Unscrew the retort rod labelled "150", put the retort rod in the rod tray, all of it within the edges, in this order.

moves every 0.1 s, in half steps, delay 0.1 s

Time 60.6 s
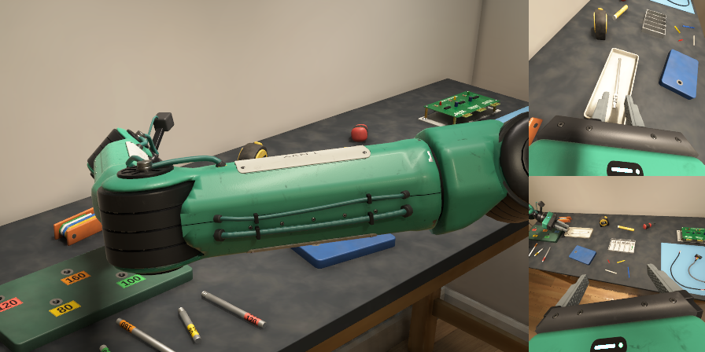C525 R622594583433565536546498589110e731616568 L475658567547565560579500438029e472604445

L476420464500500500500
L485440474
L491460484
L498480492
hold
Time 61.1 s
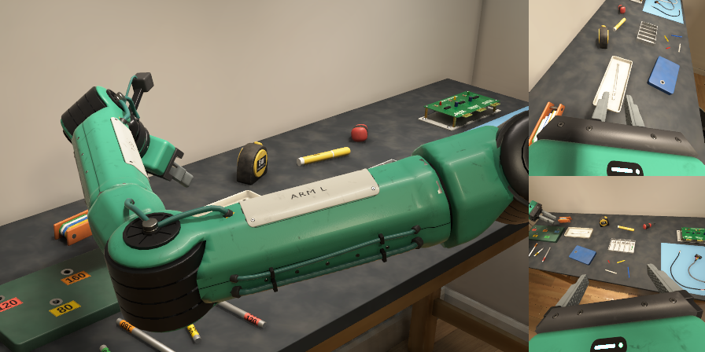C525 R622594583433565537546498589110e731616568 L469641559546565560579500439029e475612438

hold
L503496499
hold
hold
L502496501
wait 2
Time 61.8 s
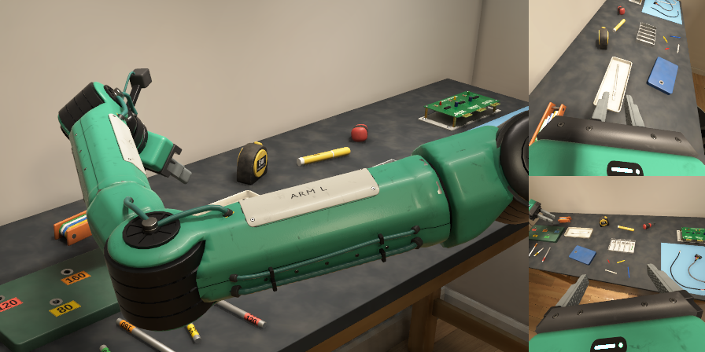C525 R622594583433565537546498589110e731616568 L469640560546565560579500439029e475612439

hold
hold
hold
hold
hold
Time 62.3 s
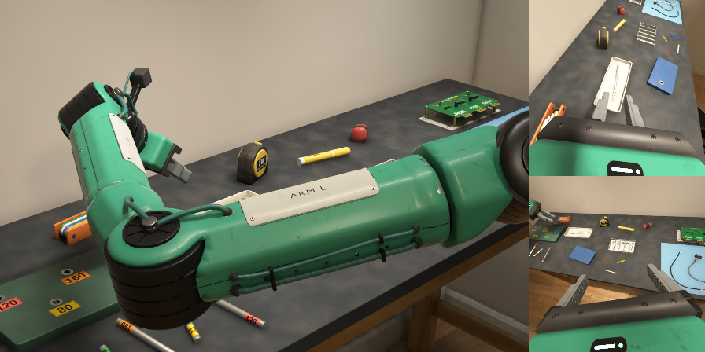C525 R622594583433565537546498589110e731616568 L469640560546565560579500439029e475612439

hold
hold
hold
hold
hold
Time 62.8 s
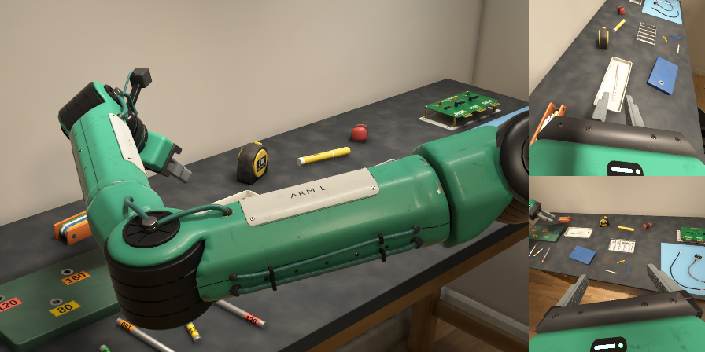C525 R622594584433565537546498589110e731616568 L469640560546565560579500439029e475612439

done
